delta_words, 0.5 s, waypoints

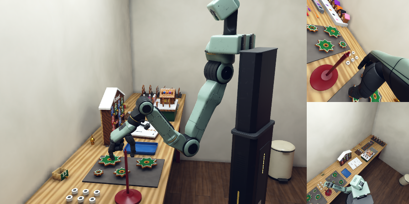R -159 581 1129, 2 99 10, -98 4 -22, 46, tips 19 11 149, 19 101 150, 8 52 89, -13 49 80. Base. Camera 1611, -1 28 96, 100 2 0

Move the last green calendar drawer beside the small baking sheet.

R left 161 up 14 away 51 tipaway 18 ccw 26 tipleft 10 open 1t500500500i500500500m500500500r500500500 B500500500
